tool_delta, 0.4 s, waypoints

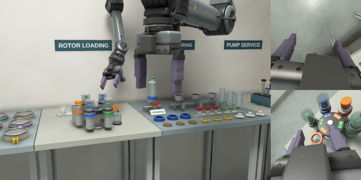R -135 198 1239, -16 56 -81, -93 18 31, 63. L 52 93 576, 0 100 0, -72 0 69, 94. Base. Camera 394, 0 18 98, 100 0 0

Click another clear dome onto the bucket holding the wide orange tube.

R488469518476479524501 L500500500 B500500500
